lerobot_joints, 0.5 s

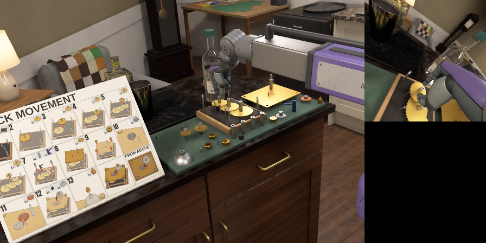R joints -27 93 160 -15 -57 25, 736 316 96, 2 1 -100, 99 10 2, 8, tips 15 29 122, 15 66 123, 6 36 86, -8 32 78, -18 33 70. Torso joints 710. Base. Camera -411 626 599, 88 -13 -45, -21 -97 -12
{"j1.pos": -26.7, "j2.pos": 93.1, "j3.pos": 159.5, "j4.pos": -14.8, "j5.pos": -57.3, "j6.pos": 24.9, "grip.pos": 8, "thumb_x.pos": 15.4, "thumb_y.pos": 28.9, "thumb_z.pos": 122.1, "index_x.pos": 15.3, "index_y.pos": 66.4, "index_z.pos": 122.7, "middle_x.pos": 6.5, "middle_y.pos": 36.5, "middle_z.pos": 86.5, "ring_x.pos": -8.5, "ring_y.pos": 31.6, "ring_z.pos": 78.5, "little_x.pos": -18.1, "little_y.pos": 32.6, "little_z.pos": 70.3, "t1.pos": 710.0, "forward.pos": 0.0, "left.pos": 0.0, "turn_left.pos": 0.0}

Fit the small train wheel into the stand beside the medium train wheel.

{"j1.pos": -30.6, "j2.pos": 94.0, "j3.pos": 129.6, "j4.pos": -4.2, "j5.pos": -56.5, "j6.pos": 7.5, "grip.pos": 9, "thumb_x.pos": 15.4, "thumb_y.pos": 28.3, "thumb_z.pos": 122.1, "index_x.pos": 15.3, "index_y.pos": 67.0, "index_z.pos": 122.7, "middle_x.pos": 5.8, "middle_y.pos": 36.1, "middle_z.pos": 86.8, "ring_x.pos": -8.2, "ring_y.pos": 30.7, "ring_z.pos": 77.4, "little_x.pos": -17.9, "little_y.pos": 32.8, "little_z.pos": 70.9, "t1.pos": 709.9, "forward.pos": 0.0, "left.pos": 0.0, "turn_left.pos": 0.0}
